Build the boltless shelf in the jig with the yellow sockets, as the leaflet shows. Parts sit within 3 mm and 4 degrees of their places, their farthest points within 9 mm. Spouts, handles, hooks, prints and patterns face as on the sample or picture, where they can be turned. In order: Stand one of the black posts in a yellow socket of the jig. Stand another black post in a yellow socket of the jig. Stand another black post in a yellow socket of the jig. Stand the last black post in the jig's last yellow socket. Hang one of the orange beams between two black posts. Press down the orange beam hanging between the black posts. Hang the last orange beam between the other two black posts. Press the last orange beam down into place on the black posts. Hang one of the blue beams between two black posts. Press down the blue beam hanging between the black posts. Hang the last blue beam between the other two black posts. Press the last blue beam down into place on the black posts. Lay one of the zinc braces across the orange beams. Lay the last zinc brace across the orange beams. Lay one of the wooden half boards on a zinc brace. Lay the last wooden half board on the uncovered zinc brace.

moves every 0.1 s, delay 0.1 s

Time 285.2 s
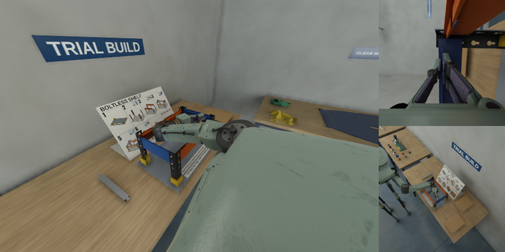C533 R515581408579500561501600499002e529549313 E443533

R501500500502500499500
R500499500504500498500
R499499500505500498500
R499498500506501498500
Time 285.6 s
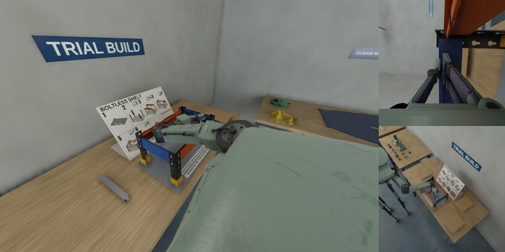C533 R515581408579497561503600501002e528549313 E443533

R501499501505501498500
R502499501
R503499501503501500500
hold
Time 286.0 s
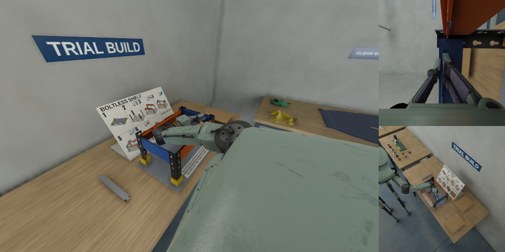C533 R515581408579493561505600504002e528550314 E443533

R503499503
R503499505
R505499508
R507499510500500501500
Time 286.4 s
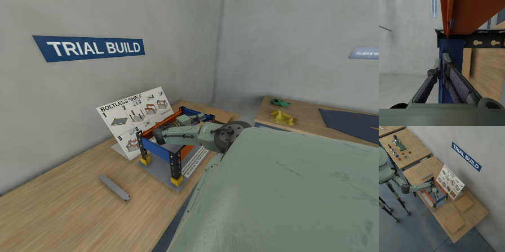C533 R515581408579493561505600505003e528550315 E443533

R509499512
R510500513501501501500e497500502
hold
R509500513
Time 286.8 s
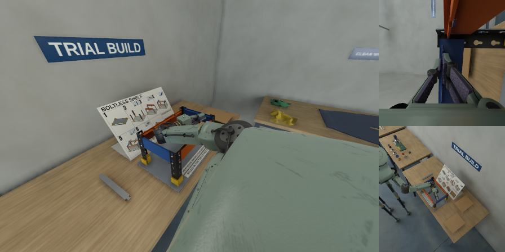C533 R516581409579495562504600503003e528550315 E443533

hold
hold
R509502511500501502500
R508504509498501503500
R508508508497501504500
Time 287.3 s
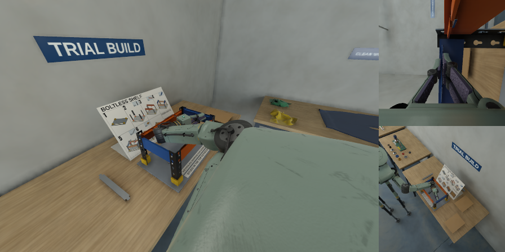C533 R515581409579497561503600501002e528549314 E443533

R507512507497501505500
R507517505
R506521504498501504500
R505524503498501505500
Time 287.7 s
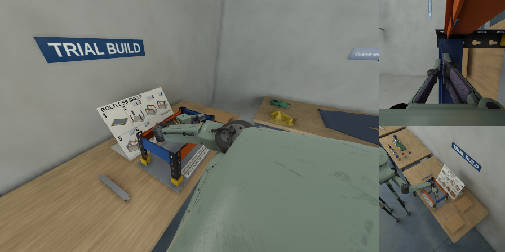C533 R515581409579498561501600501003e528550315 E443533

R505525503497500506500
R505525503
hold
hold
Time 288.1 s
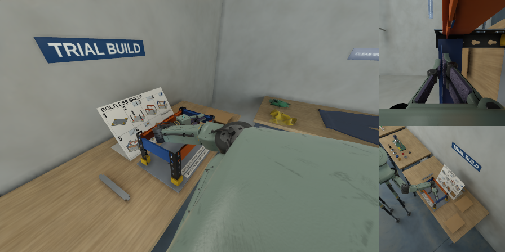C533 R515582409579498561501600502003e528551315 E443533

R504519502496500505500
R503513501496500504500
R503507500497501503500
R502502499498501501500
R502501499
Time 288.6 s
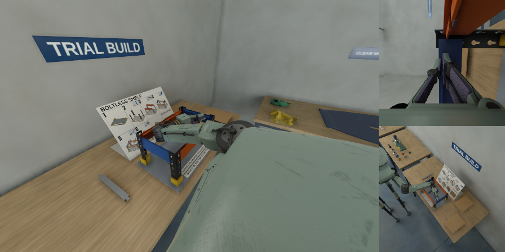C533 R515581408579500561501600500002e528549314 E443533

hold
hold
R501501499500500501510
R500500499500500500508
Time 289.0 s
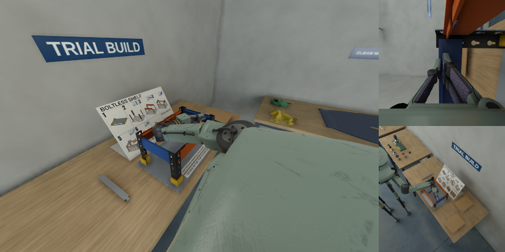C533 R515581408579500561500600499002e529549313 E443533

hold
R499500500
hold
hold
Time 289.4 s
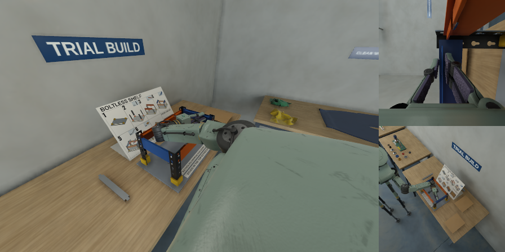C533 R515581408579500561501600499014e529549313 E443533

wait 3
R499501499
R498501497
R496500494e498495499
R495499492
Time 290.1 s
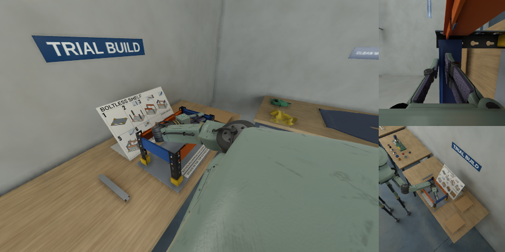C533 R514581407579500561500600499014e529549313 E443533

R494498492
R496497493
R498492496e503502499
R499486498e507505498
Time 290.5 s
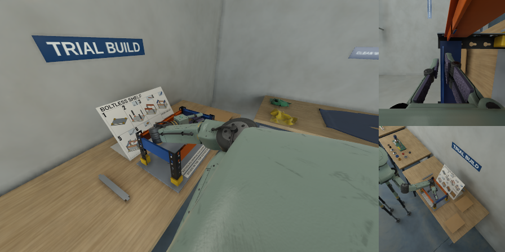C533 R512579404579500561501600499014e529547312 E443533

R499479500e506500496
R500473500e505497495
R500470500e505499496
R500472500e504497496
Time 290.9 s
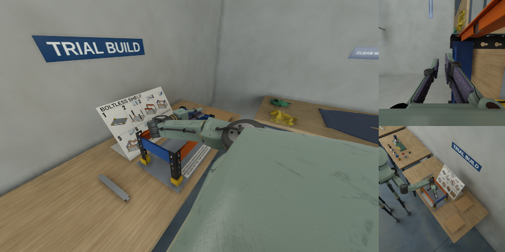C533 R512570404579500561500600499014e531547311 E443533

R500479500e503498497
R500485500e502500498
Re501502500
R500498500
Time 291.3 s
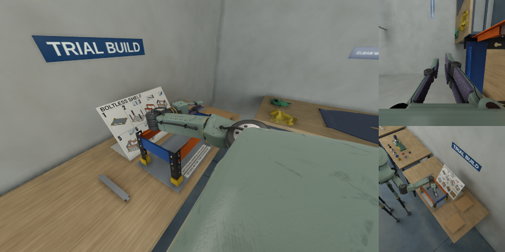C533 R512562404579501561500600499014e532547310 E443533

hold
hold
hold
R505500504499499504486
R511499508498497509500
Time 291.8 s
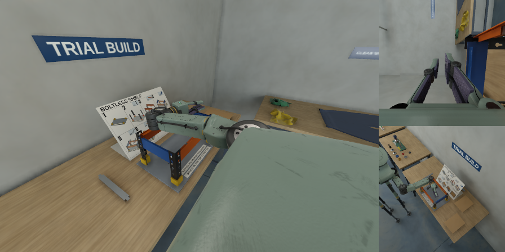C533 R512562404579502562499600499014e533547309 E443533

R519498513496495515500
R522498516495493519500
R522498518494492524500
R519499516493492527500e519509487
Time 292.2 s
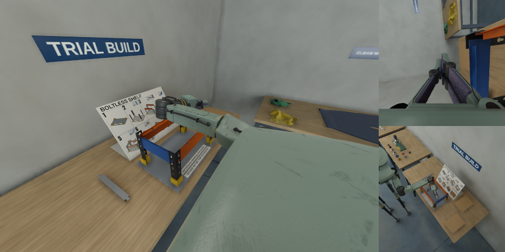C533 R520562409572522566478597492000e538549306 E443533

R510499511492492528500
R501500507491493528500
R489502502491494527500
R480503497490495528500
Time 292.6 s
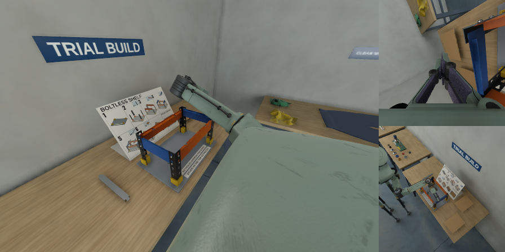C533 R522562414546558567440576476000e544555303 E443533

R472503492490496526500e495506507
R470503490490497523500e493504508
R473503491492498517500e493503507
R482503493494499511500
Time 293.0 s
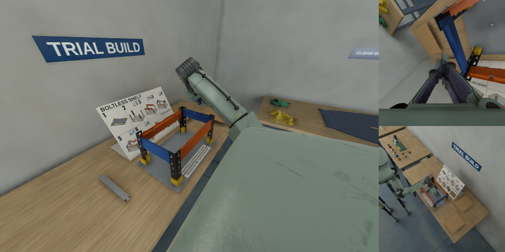C533 R511563410521577560420549465000e542557306 E443533

R490501496497499506500
hold
R500500500500500500500
hold
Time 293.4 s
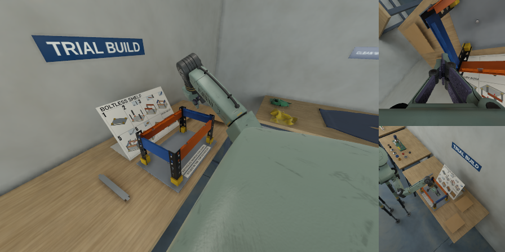C533 R508563409516580558418544463000e541557307 E443533

B499499500
B497496500
B492489500
B486481500
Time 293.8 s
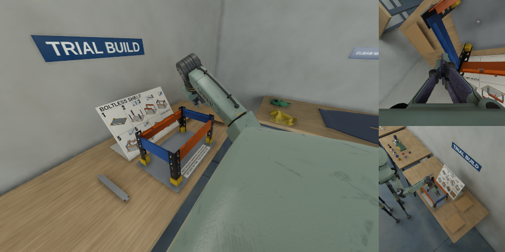C533 R508563409517579558418544463000e542557307 E443533

B480473500
B476467500
B473462500
B472460500
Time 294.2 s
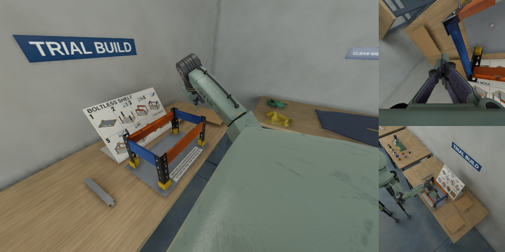C533 R508563409517580558418544463000e541557307 E443533

B471459500
B472460500
B474463500
B477468500
